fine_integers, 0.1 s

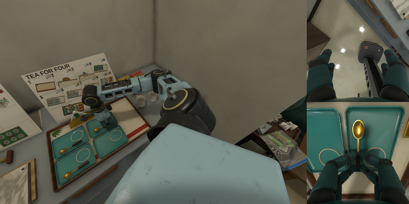R 451 -272 843, 0 0 -100, 86 -51 0, 6, tips 19 -10 131, 19 12 131, -19 11 131, -19 -11 131. L 347 331 1031, 0 0 -100, 22 -98 0, 112, tips 19 66 131, 19 -66 131, -19 -66 131, -19 66 131. Base. Head -67 49. Camera 84 -71 1399, 26 -60 -75, -92 -40 0
45094,-27159,84264,27303,15493,-26,609,1850,-1029,13105,1857,1200,13104,-1857,1142,13094,-1857,-1084,13096,34666,33088,103144,31191,3497,-5,11170,1856,6610,13104,1857,-6614,13101,-1857,-6613,13101,-1857,6613,13101,0,0,0,-11619,8515

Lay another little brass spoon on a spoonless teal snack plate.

45085,-27178,83990,27301,15499,-27,0,1850,-679,12972,1857,567,12868,-1857,512,12856,-1857,-462,12857,34682,33079,103143,31194,3498,7,11170,1856,6612,13103,1857,-6615,13101,-1857,-6614,13101,-1857,6616,13100,-2,-3,0,-11610,8516
